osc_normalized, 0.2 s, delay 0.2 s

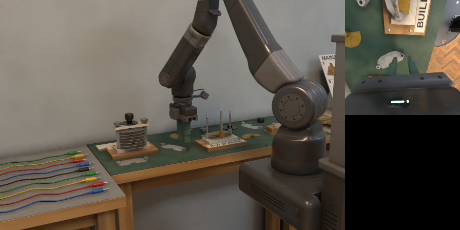R 473 158 46, 0 0 -100, -99 -14 0, 28. Base. Camera -826 749 494, 89 -38 -25, -40 -92 -3

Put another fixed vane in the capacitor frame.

[0.002, -0.002, -0.041, 0.000, 0.000, 0.000, 0.49, 0.000, 0.000, 0.000]
